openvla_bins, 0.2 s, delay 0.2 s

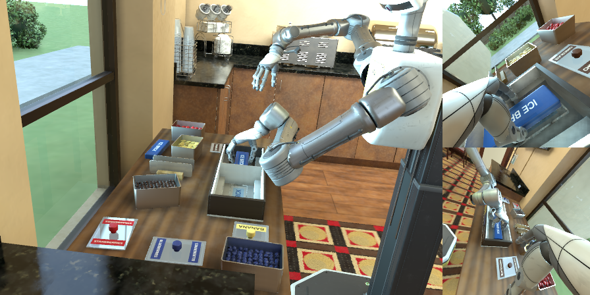R 207 -275 1710, -7 93 36, -64 24 -73, 104, tips 9 -10 133, 25 112 135, 7 113 135, -11 113 131. L 82 49 1527, -7 93 37, 99 11 -8, 48, tips 13 -18 134, 25 -81 135, 7 -82 135, -11 -81 131. Base. Camera 660, 7 -93 -37

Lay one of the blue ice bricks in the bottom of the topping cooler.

128 128 128 128 128 128 255 128 128 128 128 128 128 128 128 128 128 128 128 127 135 130 128 128 128 81 128 128 128 128 128 128 128 128 128 128 128 128 128 128 128
